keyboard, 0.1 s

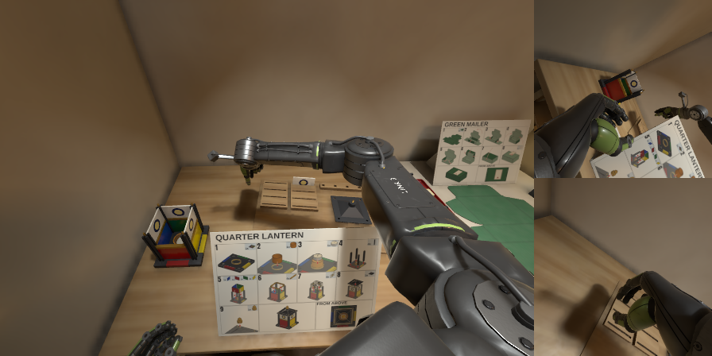R -68 505 564, 0 100 3, 2 -3 100, 21, tips 15 29 125, 24 65 125, 6 65 125, -10 40 66, -21 39 60. L -203 528 95, 62 -8 78, 74 -26 -61, 26, tips 15 -27 124, 21 -67 125, 4 -67 126, -12 -68 122, -27 -70 109. Base. Camera 679, 0 67 75, 100 0 0

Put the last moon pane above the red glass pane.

R> d21 f4 w11 L> x1
